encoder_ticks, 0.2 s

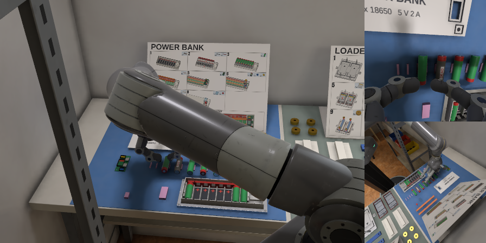R joints -27 74 -56 74 30 78 82, 690 -71 39, -13 -12 -98, -71 -69 17, 17, tips 0 -21 158, 30 124 157, 0 19 160, -30 124 157. Torso joints 819. Base. Camera -150 449 860, 67 -47 -57, -60 -79 -5
1737,2892,1406,2893,2391,2938,2986,17,0,-21,158,30,124,157,0,19,160,-30,124,157,819,0,0,2048

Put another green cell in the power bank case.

1751,2910,1413,2872,2399,2932,2990,17,0,-21,158,30,124,157,0,18,160,-30,124,157,819,0,0,2048
